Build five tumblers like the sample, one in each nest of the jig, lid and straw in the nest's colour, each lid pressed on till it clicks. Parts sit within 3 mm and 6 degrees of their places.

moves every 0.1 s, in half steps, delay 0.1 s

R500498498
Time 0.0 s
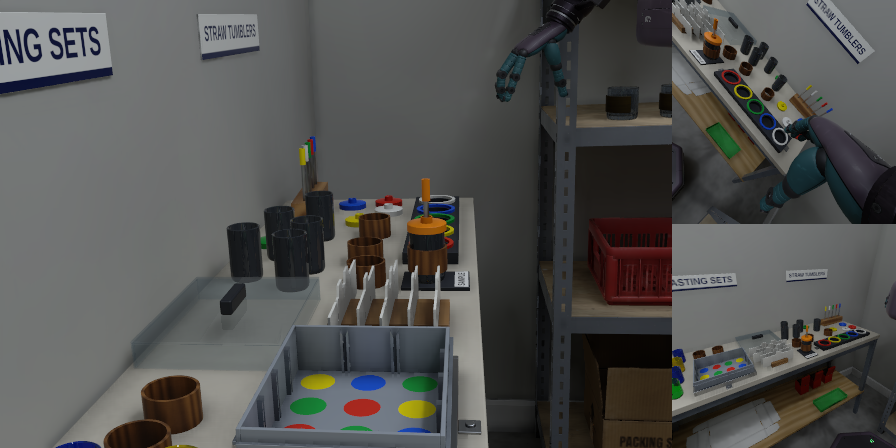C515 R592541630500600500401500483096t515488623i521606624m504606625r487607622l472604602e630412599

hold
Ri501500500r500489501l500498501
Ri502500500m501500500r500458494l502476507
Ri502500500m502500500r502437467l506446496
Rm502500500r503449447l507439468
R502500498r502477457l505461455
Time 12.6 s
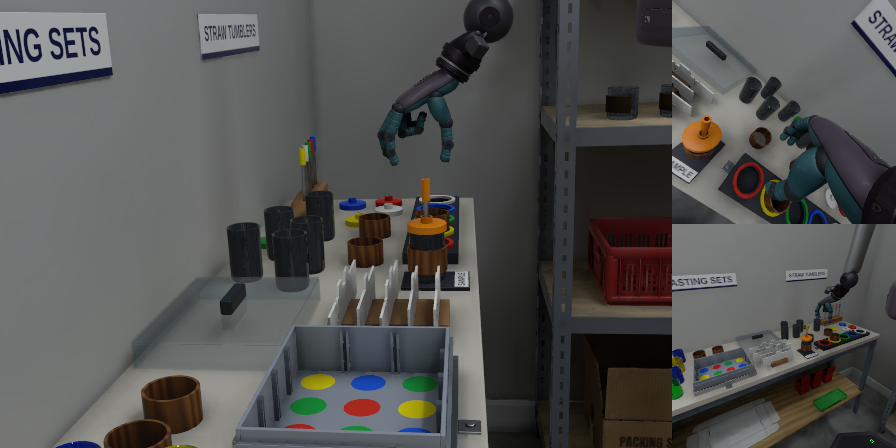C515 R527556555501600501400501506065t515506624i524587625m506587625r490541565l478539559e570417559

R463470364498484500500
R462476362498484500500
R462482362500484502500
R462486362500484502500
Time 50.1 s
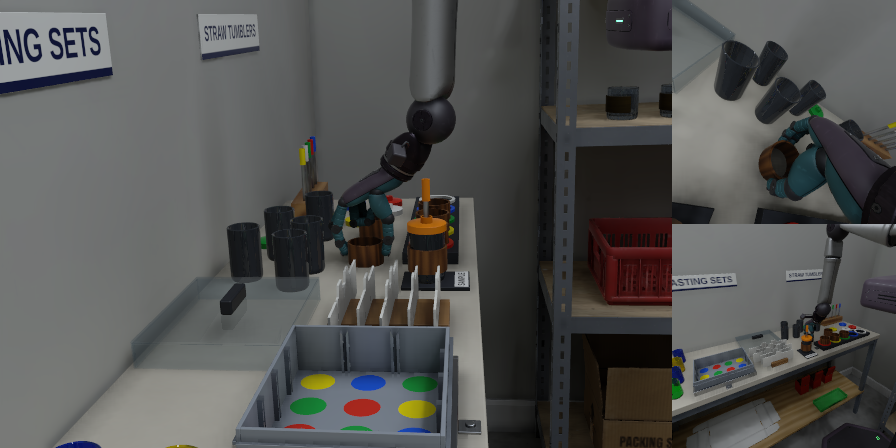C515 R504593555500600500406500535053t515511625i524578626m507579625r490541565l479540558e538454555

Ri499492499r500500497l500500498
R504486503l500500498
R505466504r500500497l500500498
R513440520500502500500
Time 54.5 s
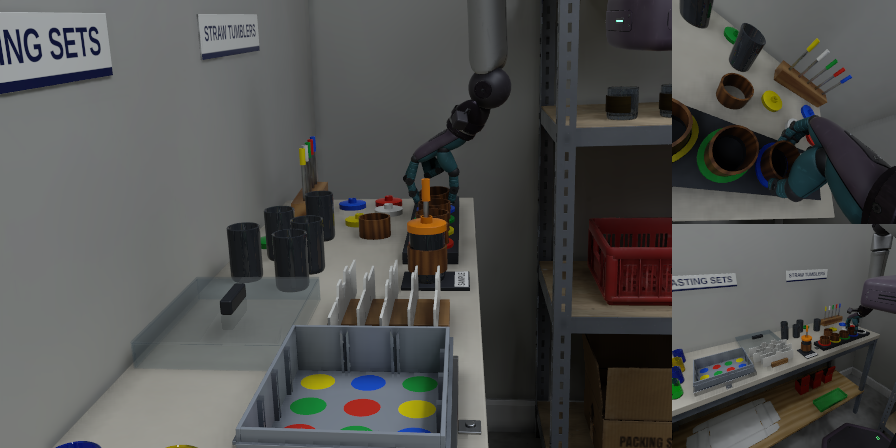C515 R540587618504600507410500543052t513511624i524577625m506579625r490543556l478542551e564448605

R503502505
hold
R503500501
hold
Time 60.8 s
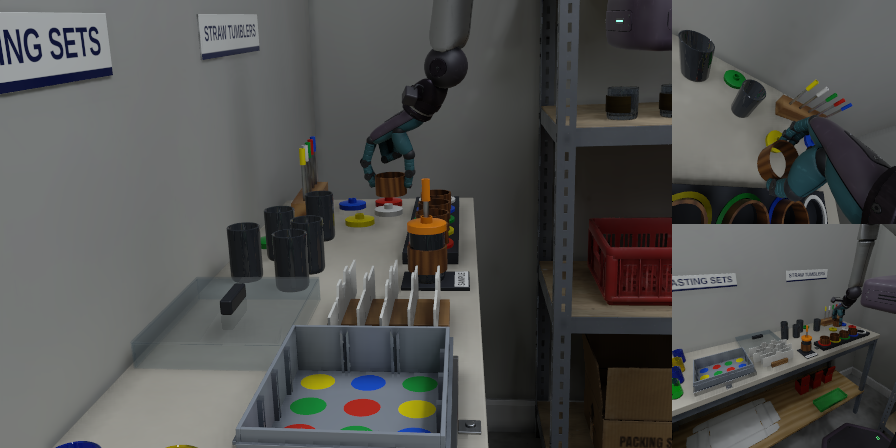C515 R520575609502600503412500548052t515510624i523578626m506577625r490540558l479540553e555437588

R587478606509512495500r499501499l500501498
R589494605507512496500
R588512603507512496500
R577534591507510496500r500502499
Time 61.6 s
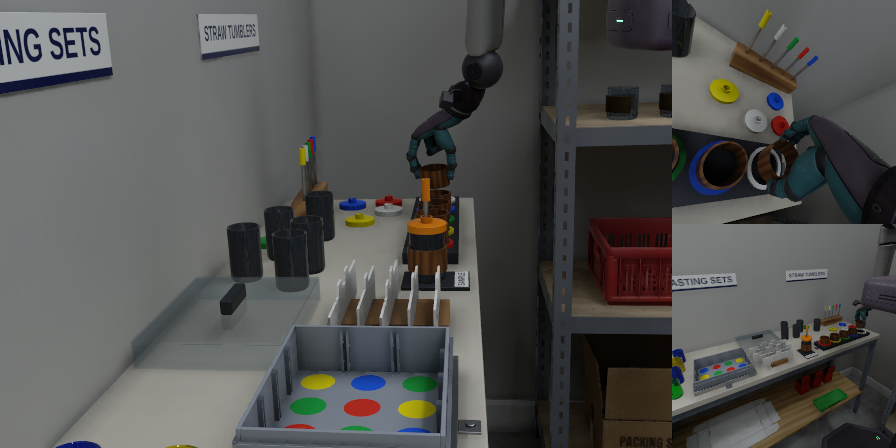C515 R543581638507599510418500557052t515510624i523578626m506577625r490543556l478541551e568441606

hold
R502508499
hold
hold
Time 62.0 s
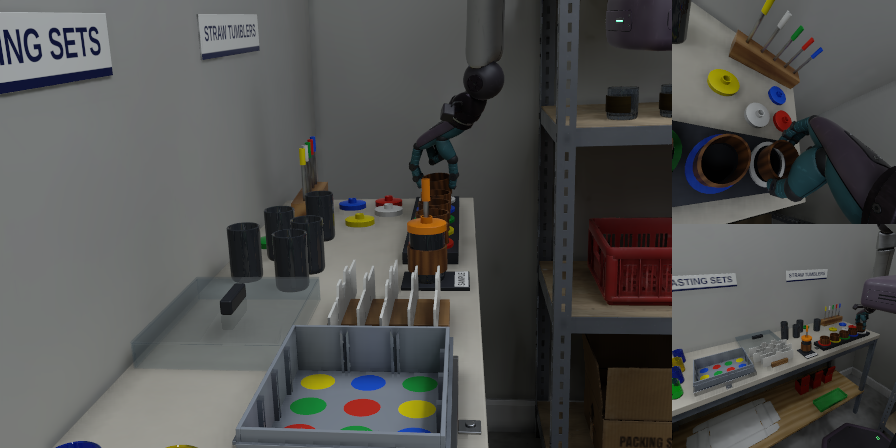C515 R544585639508599511418500558052t515510624i523578626m506577625r490543556l478541551e567446607

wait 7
R499502498502500499500
R499506498504500498500
R499510498
R499510498
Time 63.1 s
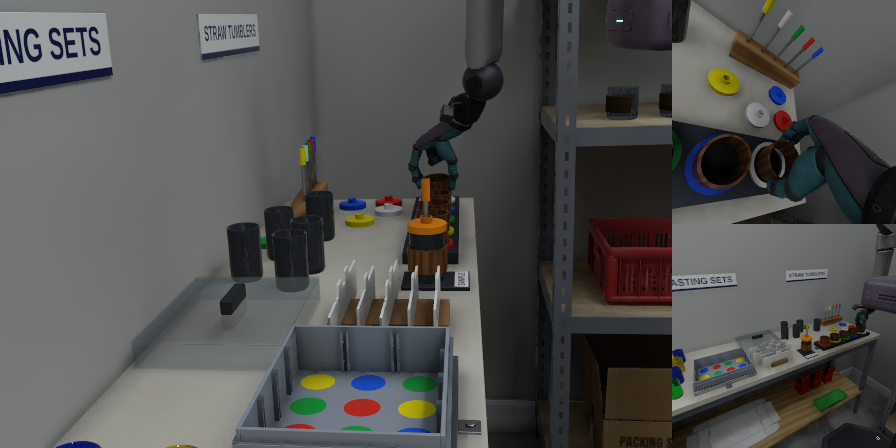C515 R544585639508599512418500558052t515510624i523578626m506577625r490543556l478541551e566447606

R500508496
R499506494
R502506495494500505500
R502506499487500509500
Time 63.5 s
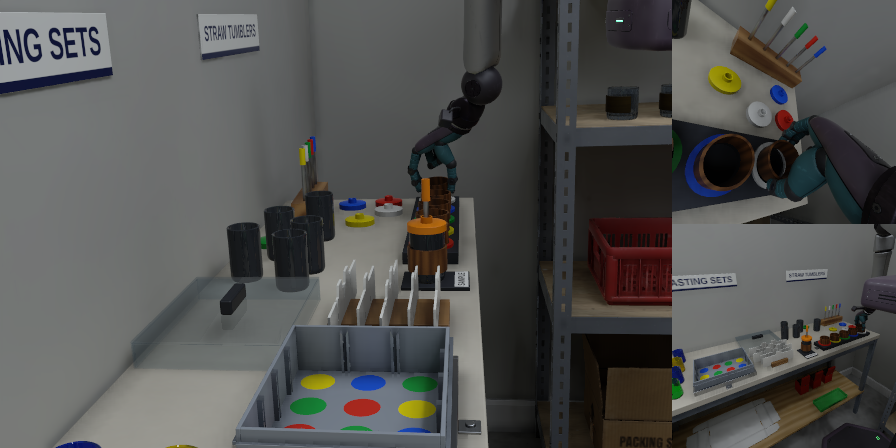C515 R543587638509599513418500558052t515510624i523578626m506577625r490543556l478541551e564448605

R506506503482500514500
R505506506481500515500
R505504506
R505502504492500506500
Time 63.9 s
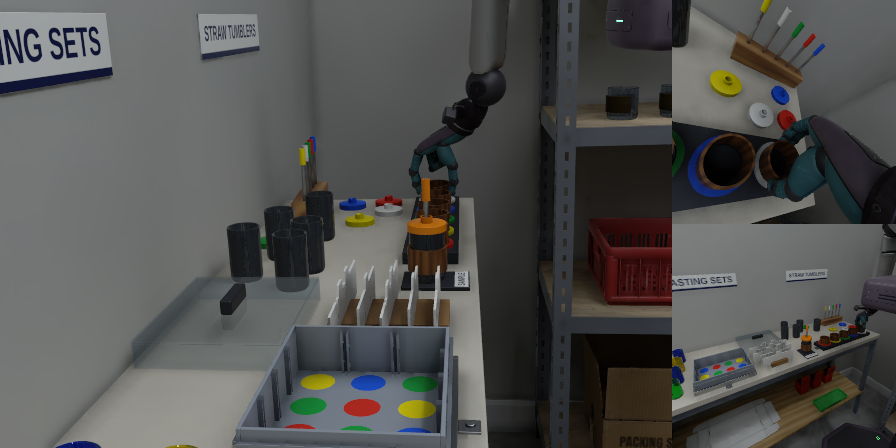C515 R544588639503600505418500558052t514510624i523577626m506577625r490543556l478541551e572449612

hold
hold
hold
hold
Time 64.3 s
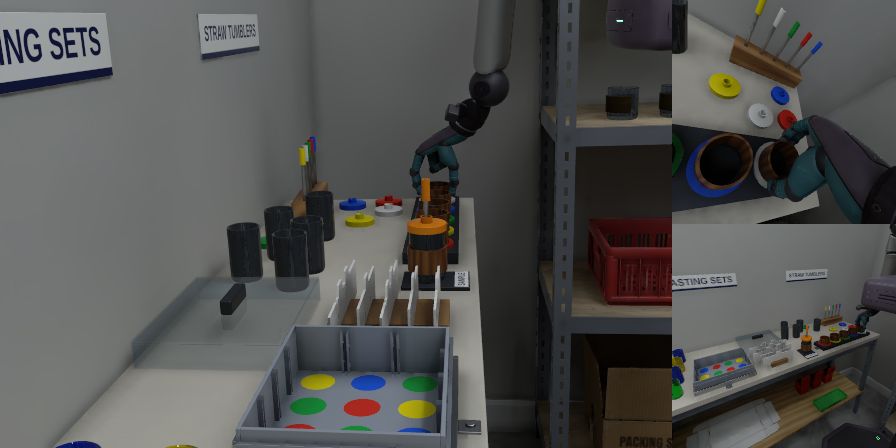C515 R544588639500600501418499558052t514510624i523578626m506577625r490543556l478541551e577450616

hold
R502496499t501508499i500496499m501496499
Rt499500500i500499500m500499500
R502494499t500498500i500502500m500502500
R501490497t500496500i500505500m499505500
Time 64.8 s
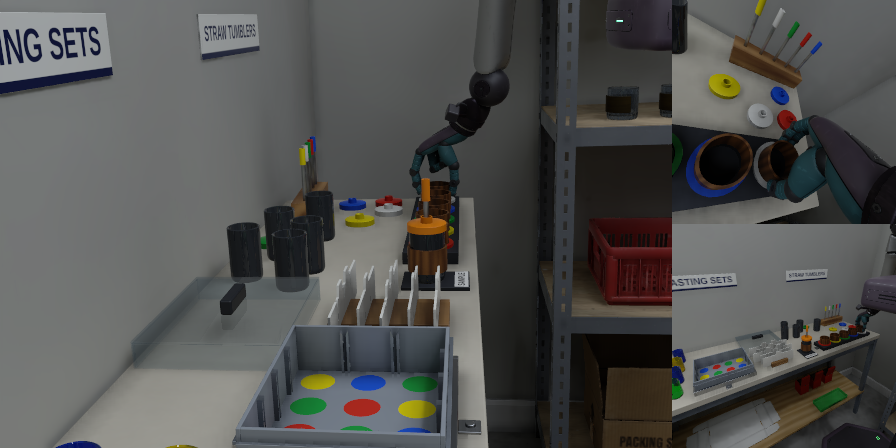C515 R544588639500600501418499558054t514508624i524578625m506577625r490543556l478541551e577450616

R501474497t500491500i500513500m500514500r500499502l500499501
R496456493500498500500t501491500i500513500m500513500r500497503l500498505
R474440473500496500500t501496500i500508500r500499505l500499504
R449434450500494500500t501501500r500499503
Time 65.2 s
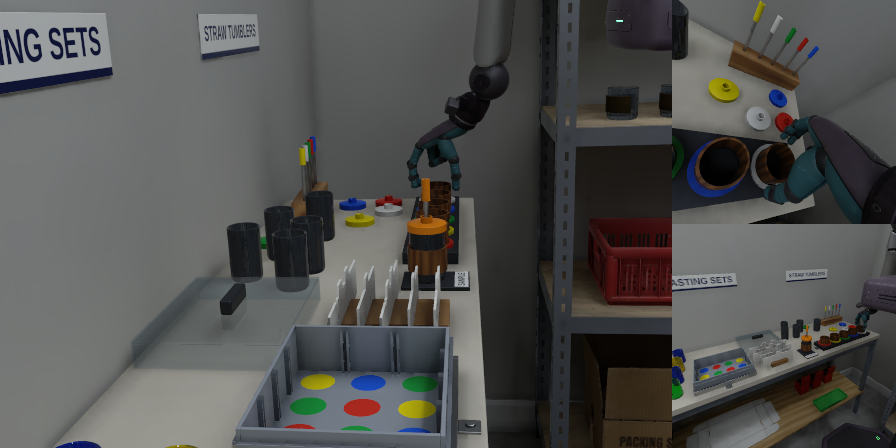C515 R543584639500600501418499558076t515500624i524591626m506591626r490541558l478540554e577447615

R422444423500492500500r500500502l501499504
R407458409500492500500r500500502l501499504
R398470400500490500500r500500502l501499504
R396478396500490500500r500500502
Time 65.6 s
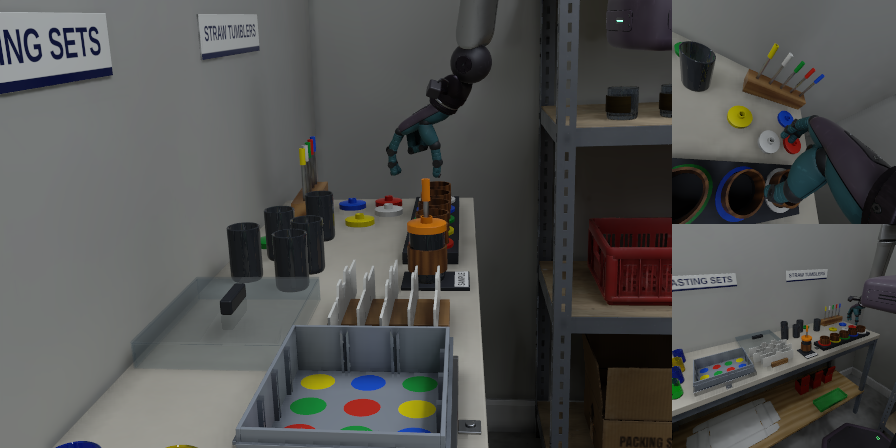C515 R531575627500600501416499554075t515502624i524592626m506592625r490541562l479539558e570438606

R395482394500488500500r500500502
R394482395498488501500r500500502
R394482395498488501500r500500502
R395482397498488501500
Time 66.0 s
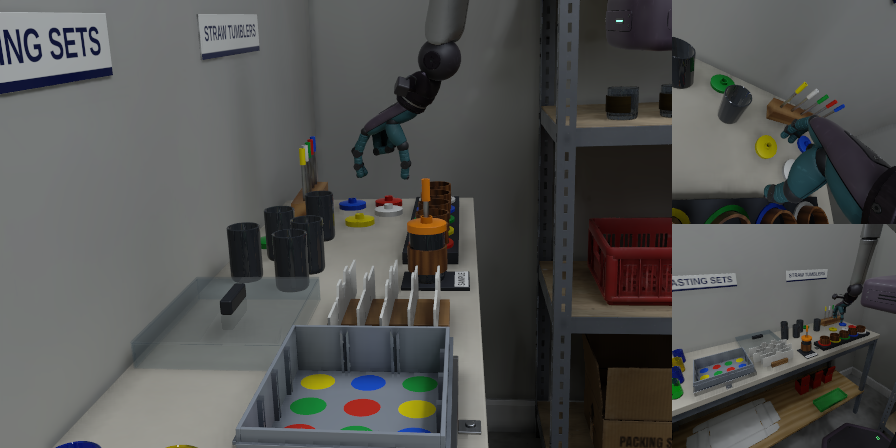C515 R514573611500600501413500549075t515502624i524592626m506592625r490541564l479539560e558436591

R393484398500488500500r500499501
R393484398500488500500
R395484397500488500500
R394482395498488501500
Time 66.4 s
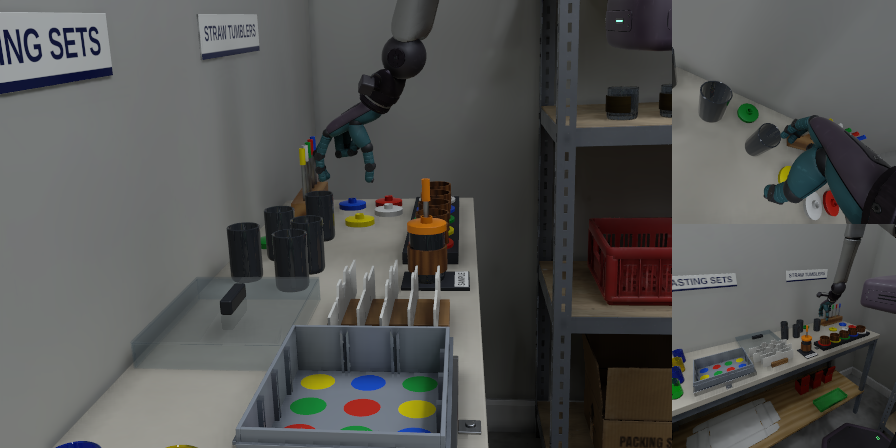C515 R496570594500600501410500543075t515502624i524592626m506592625r490540566l479539560e550435575

R395484397498490501500
R395488399498490501500
R404498406500492500500
R416508417500492500500
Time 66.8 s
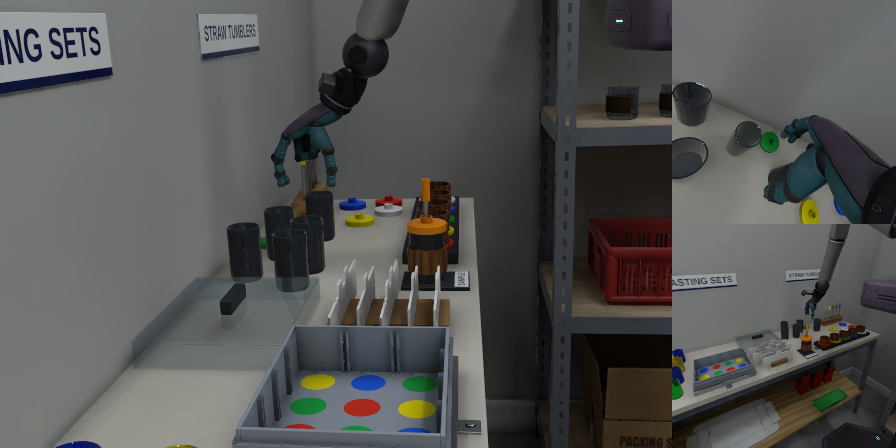C515 R479568578500600500407500537075t515502624i524592626m506592625r490540566l479539560e544437558

R443520442
R466526466
R486520487
hold
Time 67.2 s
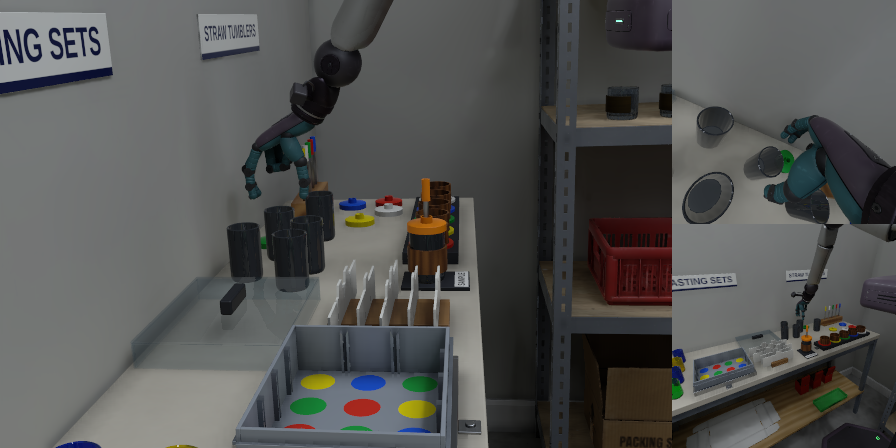C515 R469571568501600500406501535075t515502624i524592626m506592625r490540566l479539560e541444547

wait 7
R504500503
hold
hold
R502498504
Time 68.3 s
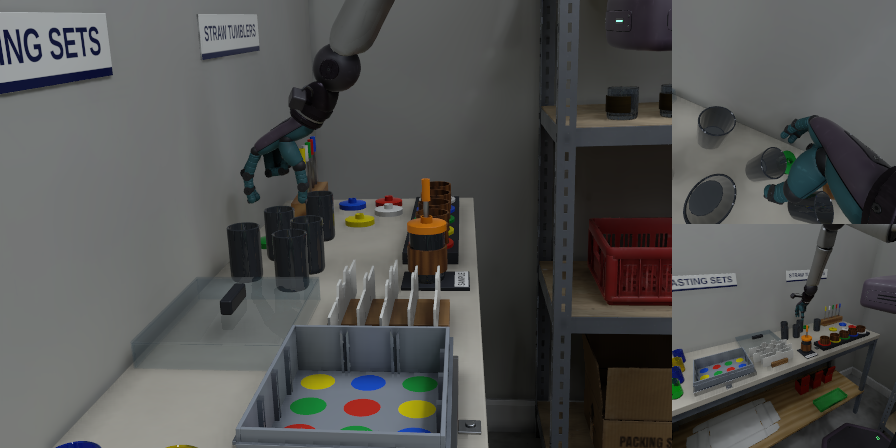C515 R469572568500600500406500535075t515502624i524592626m506592625r490540566l479539560e540445546

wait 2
R503498501
R503504501t500506500i500496500m501495500
R503514501
R501524502t500506500i500496500m500495500
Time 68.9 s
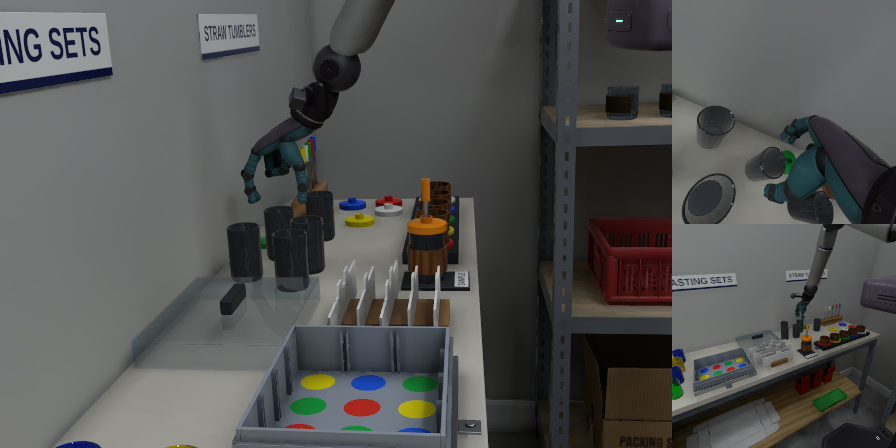C515 R469573569500600500406500535070t515504624i524590626m506590626r490540566l479539560e540446546

R501534502t500505500i500496500m500495500
R499536503t500505500i500496500m500495500
R501534502t500505500i500496500m500495500
R503528501t500504500i500496500m500495500
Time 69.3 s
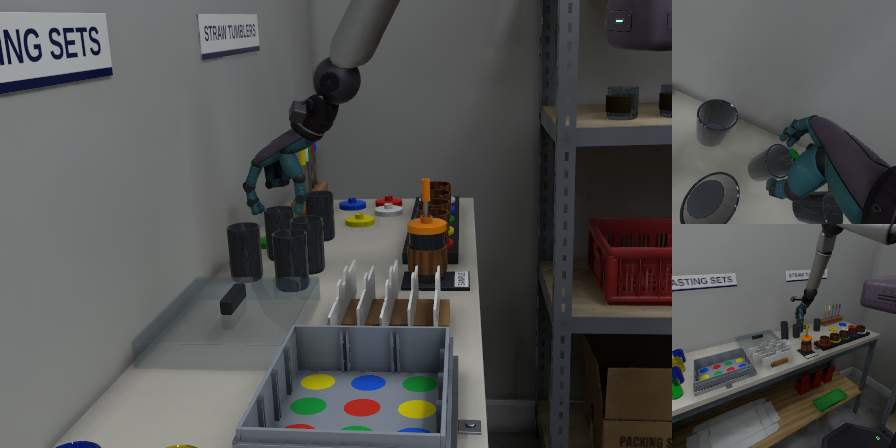C515 R469578569501600500406501535058t515511624i524585626m506584626r490540566l479539560e539450547

R503520501t500504500i500496500m500495500
Rt500504500i500495500m500495500
R501504502t500504500i500495500m500495500
Rt500499500i500495500m500494500
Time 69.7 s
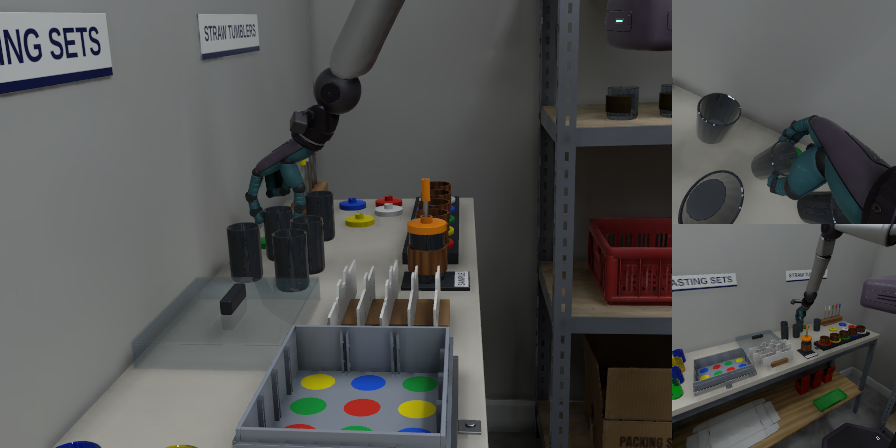C515 R469581569500600500406500535049t515515624i524579626m506578626r490540566l479539560e538453547

Ri500495500m500500499
Rt500506500i500498500m500498499
Rt501515498i500497499m500496498r500501498l500501498
Rt501520497i499494499m500492498r500500497l501500497
Ri499493499r500500497l501500497
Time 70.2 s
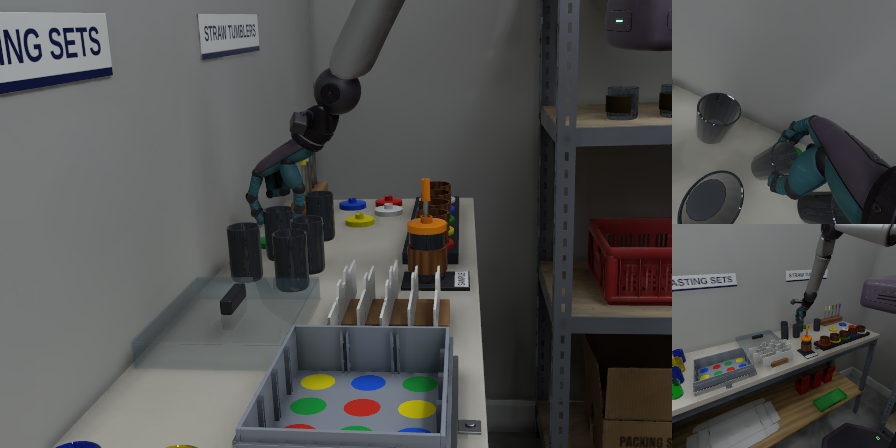C515 R469582569500600500406500535046t515516624i524577625m506576625r490540565l479539558e538454547

Ri499491499m500490498r500500497l501501497
Rt501517497r500500497l501500497
Rr500500497l500500498
Rt501518497r500500497l500500498
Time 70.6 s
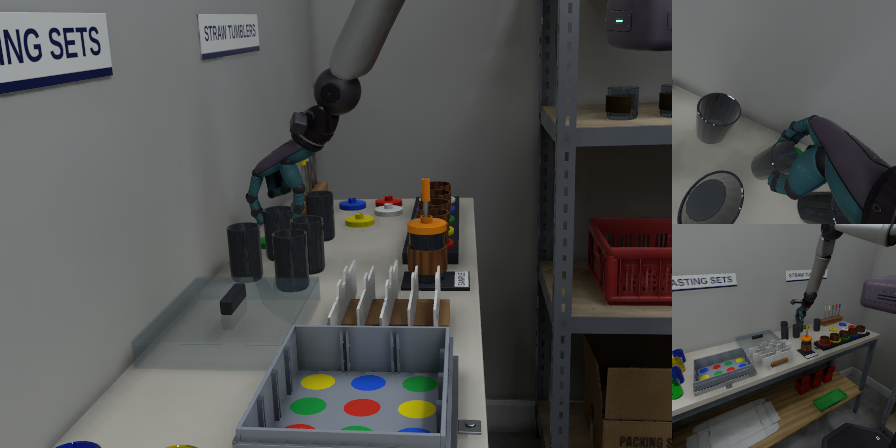C515 R469582569500600500406500535045t515516624i524576625m506576625r490540561l479539555e538454547

R504496503
R509480504r500501498l500501498
R520462508
R547448521
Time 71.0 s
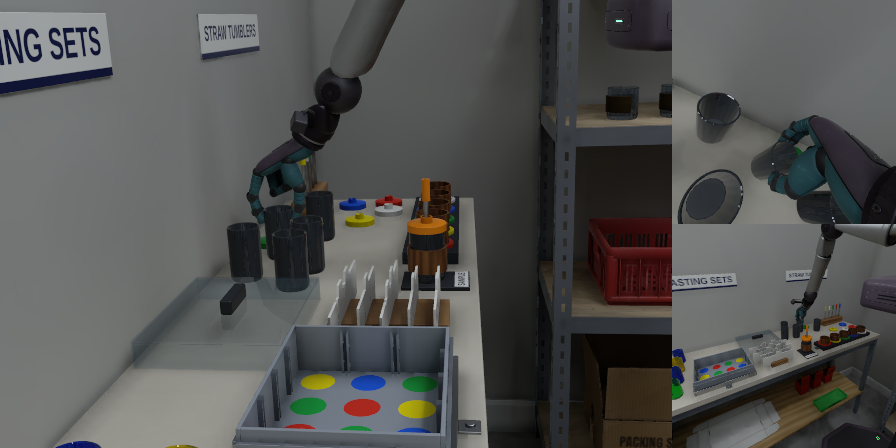C515 R469580569500600500406500535045t515516624i524577625m506576625r490541558l479540553e538453547

R579444535r499501499l500501499
R606450548
R620456553
R625464554r500501499l500501499
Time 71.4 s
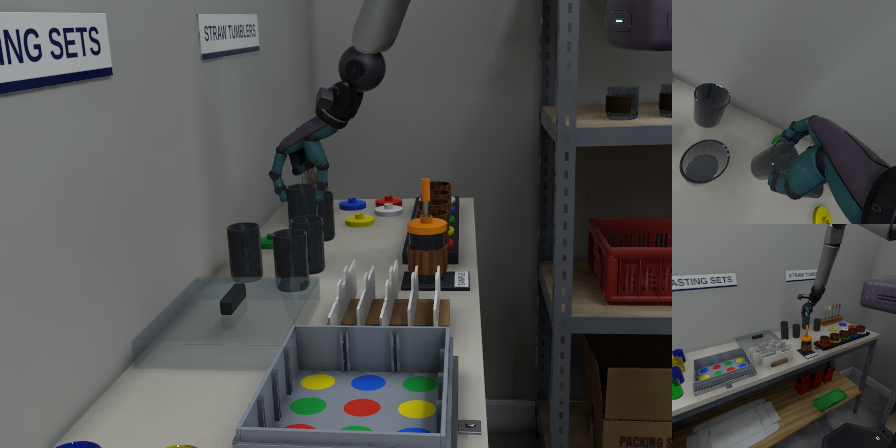C515 R481572574500600500406500535045t515516624i524577625m506576625r490541557l478541551e542442554

R625468554
R626470556
R628470555
R628470555
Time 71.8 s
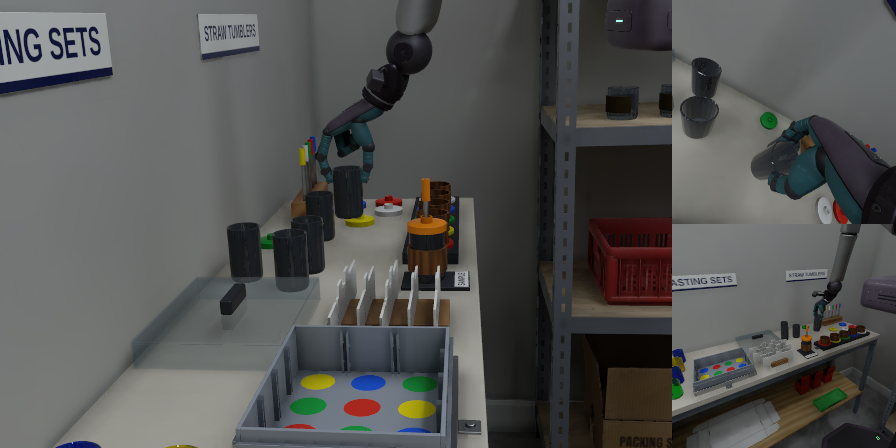C515 R501567583500600500406500535045t515516624i524577625m506576625r490542556l478542551e549431568

R628470555
R628472555
R625476554
R615488548
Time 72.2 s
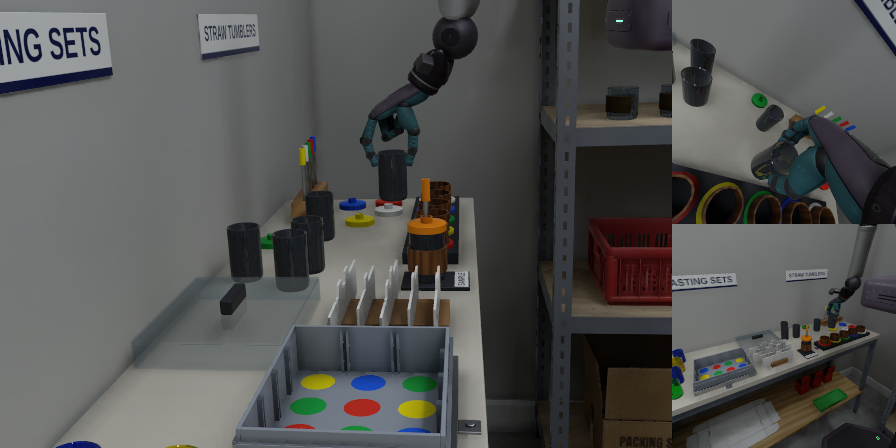C515 R522563592500600500406500535045t515516624i524577625m506576625r490542556l478542551e559425581

R598500541
R569514529
R542522516
R520520508
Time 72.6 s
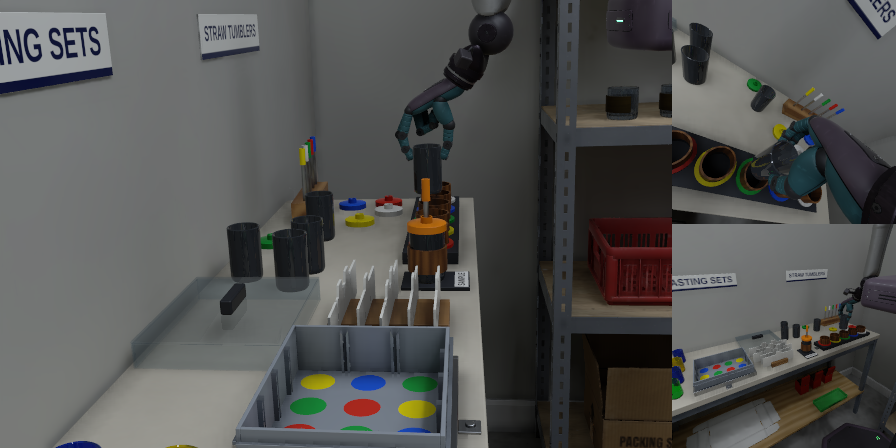C515 R537563599500600500406500535045t515516624i524577625m506576625r490542556l478542551e567423591

hold
hold
R504500498
hold
hold
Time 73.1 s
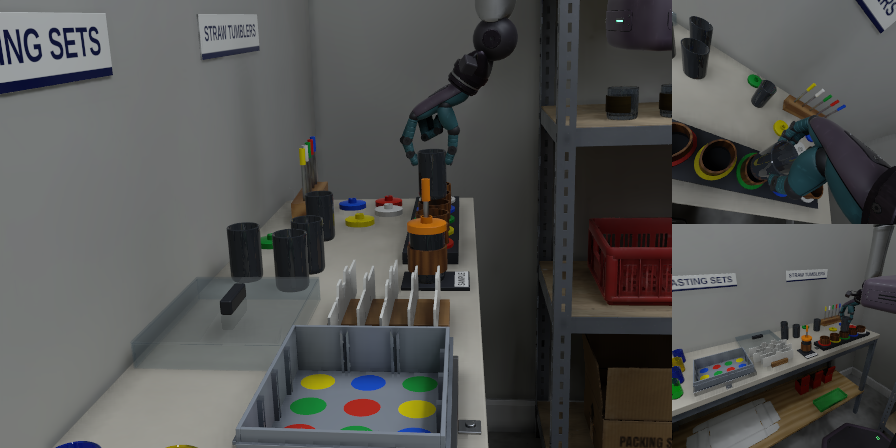C515 R538565600500600500406500535045t515516624i524577625m506576625r490542556l478542551e567426594

hold
hold
hold
hold
R499498498
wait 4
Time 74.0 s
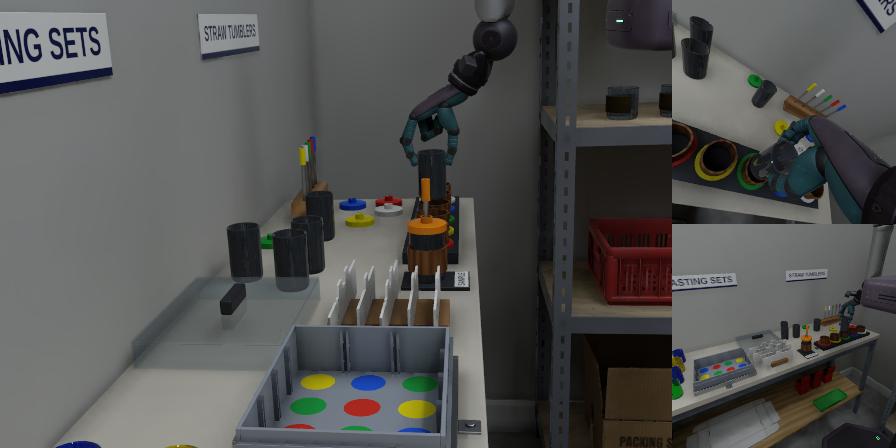C515 R538565599500600500406500535045t515516624i524577625m506576625r490542556l478542551e567426593

R504502498
R504508498
R504514498
R502518499
R502526499
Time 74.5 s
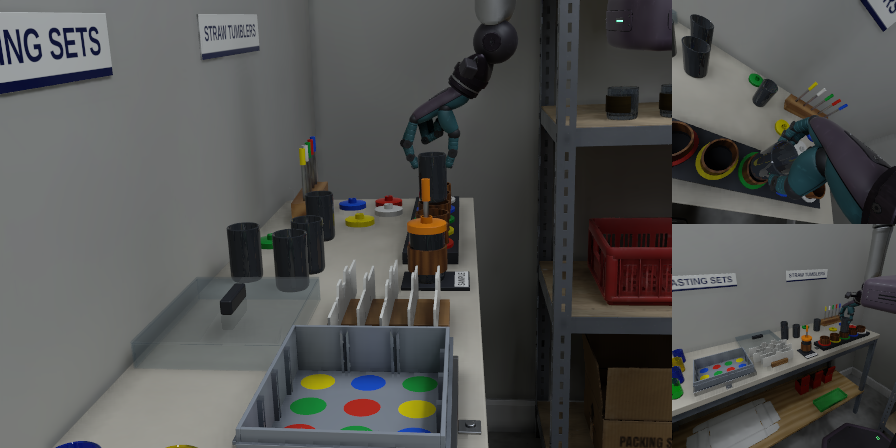C515 R538567599500600500406500535045t515516624i524577625m506576625r490542556l478542551e566427594

R502534499
R502542499
R502546499502500499500
R502544499e481548512
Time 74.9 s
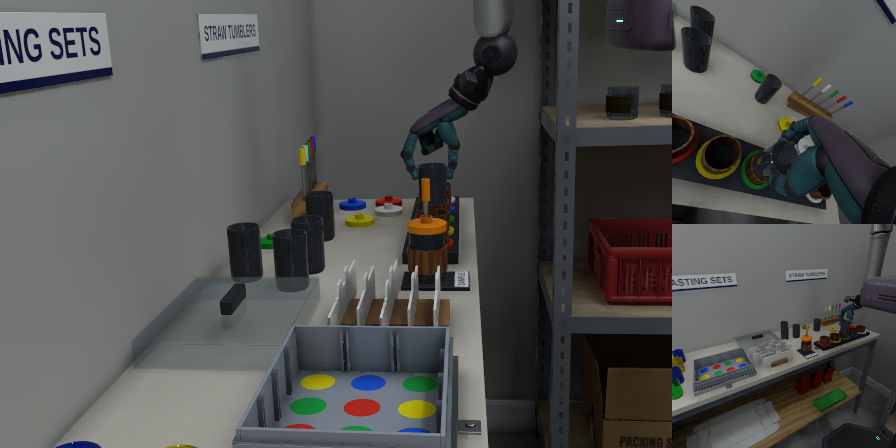C515 R538573599500600500406501535045t515516624i524577625m506576625r490542556l478542551e563432595

R502542499
R502532499
R502524499
hold
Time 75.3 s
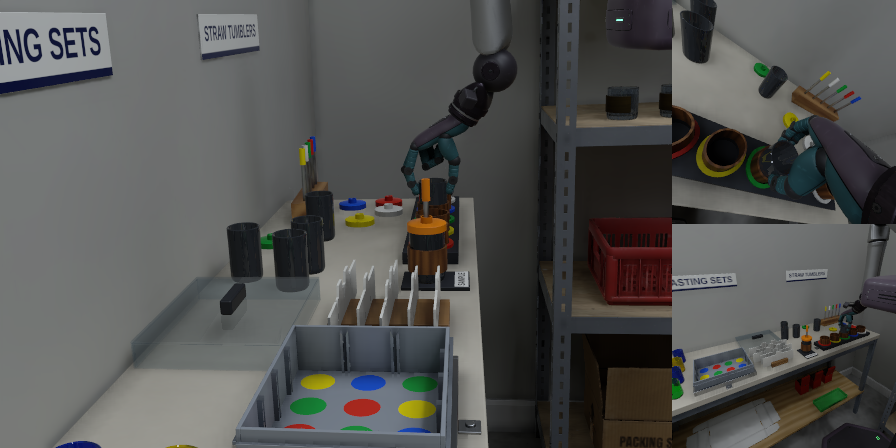C515 R538579599501600500406501535045t515516624i524576625m506576625r490542556l478542551e561439597

R502506499
hold
hold
hold
Rt501509499i499496499m500495499
